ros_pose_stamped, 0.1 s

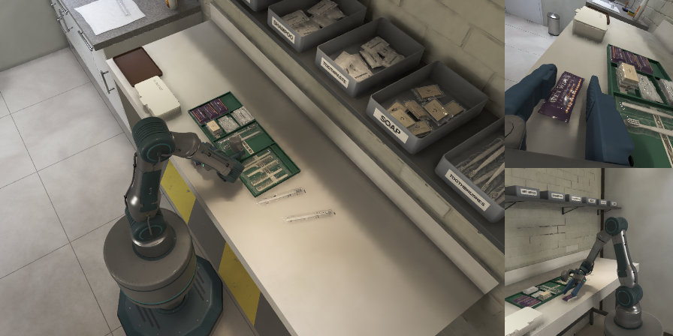R 371 178 39, 0 91 -42, 100 1 1, 52. Base. Camera -61 -843 1422, 32 49 -81, 84 -55 0
pose: {position: {x: 0.3711, y: 0.1779, z: 0.0388}, orientation: {x: -0.592, y: -0.600, z: -0.383, w: 0.377}}
gripper: {position: 0.0518}
base: {forward: 0.0000, left: 0.0000, turn_left: 0.000}

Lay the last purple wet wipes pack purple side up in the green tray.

pose: {position: {x: 0.3646, y: 0.1773, z: 0.0697}, orientation: {x: -0.637, y: -0.645, z: -0.301, w: 0.296}}
base: {forward: -0.0001, left: 0.0000, turn_left: 0.000}
